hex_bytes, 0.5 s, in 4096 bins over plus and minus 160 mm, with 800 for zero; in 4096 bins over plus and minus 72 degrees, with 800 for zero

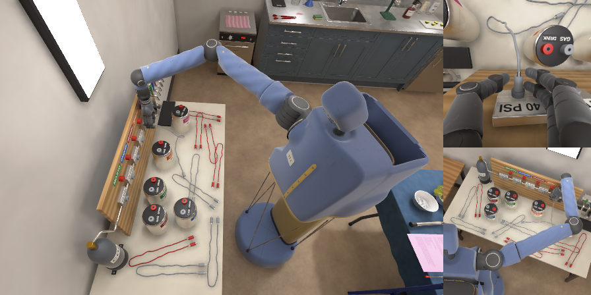R -391 1170 989, 4 99 -9, -5 -9 -99, 28, tips 0 -26 176, 15 25 178, -15 24 178. Base. Camera 1460, 5 82 57, 100 -6 0

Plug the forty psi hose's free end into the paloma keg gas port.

83D803730800800800D1A80080F7FE800800800800800800800800800
